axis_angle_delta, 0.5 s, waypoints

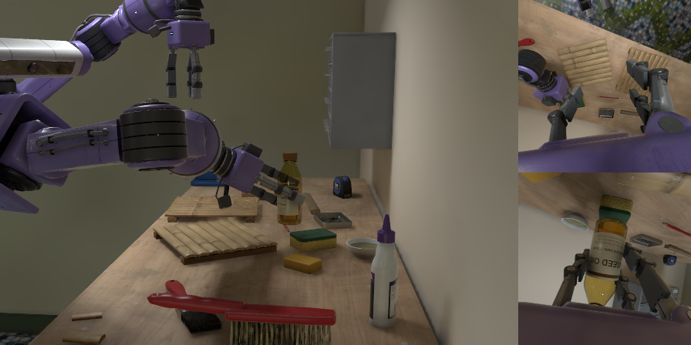R 648 -321 130, 86 -20 -47, 23 97 0, 52. L 521 -81 354, 0 0 -100, 13 99 0, 87. Camera -132 -1365 413, 55 82 -18, 83 -55 0

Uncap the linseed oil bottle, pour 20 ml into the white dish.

right position: 3.2 12.3 -0.2; rotation: 0.00 -0.01 1.00 19.4; gripper: 4.6
left position: 9.0 -4.1 -5.5; rotation: 0.01 -0.03 -1.00 11.8; gripper: 5.0
